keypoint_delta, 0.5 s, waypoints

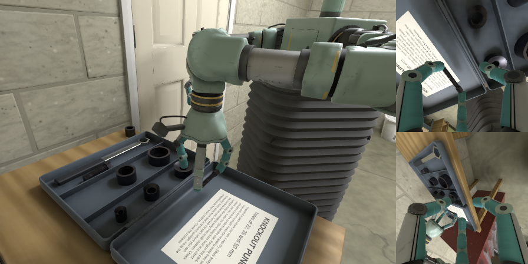R 21 231 656, -25 74 -62, 94 33 2, 47, tips 0 -32 146, 27 16 146, -27 16 146. L 22 289 386, -1 100 0, -81 -1 59, 77, tips 0 46 146, 41 -23 147, -40 -23 147. Camera 1116, 2 45 89, 100 -5 0

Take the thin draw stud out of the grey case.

R500500500496498500504501500t500500500i500500500m500500500 L538543470513500490488499508t500500500i492501499m508502499
